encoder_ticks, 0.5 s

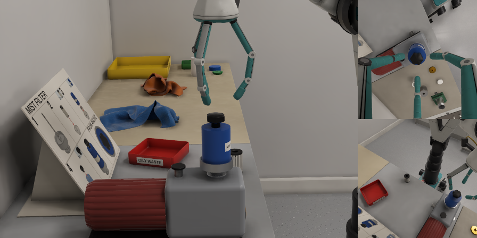R joints 127 -15 -109 62 -49 84 128, 446 272 307, 0 0 -100, -50 87 0, 65, tips 0 -39 200, 34 20 200, -34 20 200. Torso joints 312. Camera 508 1305 577, 1 -96 -30, -100 0 -3
3497,1881,811,2748,1492,3006,3510,65,0,-39,200,34,20,200,-34,20,200,312

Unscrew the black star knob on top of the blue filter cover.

3497,1877,808,2744,1497,3008,3530,65,0,-39,200,34,20,200,-34,20,200,312
